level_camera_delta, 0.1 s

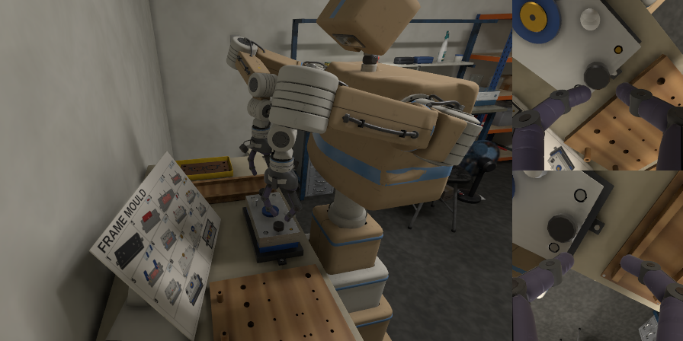R 15 464 840, 0 100 0, -66 0 75, 45, tips 0 -31 146, 0 30 146. L 63 465 614, 0 100 0, 85 0 -53, 23, tips 0 26 144, 0 -14 142. Base. Camera 605, 0 47 88, 100 0 0

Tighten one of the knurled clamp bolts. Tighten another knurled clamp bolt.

R503500487500456500501t500500500i500501500 L500500500500500500522t500506502i500483505 B500500500
